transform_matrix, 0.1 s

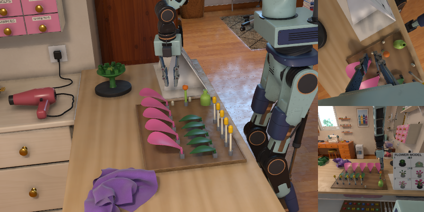R 491 138 891, -4 -17 -99, -97 22 0, 22. Base. Camera 650 1708 1527, -6 -90 -42, -99 10 -7
matrix: -0.220 -0.975 -0.039 0.491 -0.960 0.223 -0.168 0.138 0.172 0.000 -0.985 0.891; gripper: 0.022
base: 0.000 0.000 0.000

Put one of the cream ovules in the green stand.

matrix: -0.225 -0.974 -0.039 0.491 -0.959 0.228 -0.168 0.138 0.173 0.000 -0.985 0.880; gripper: 0.023
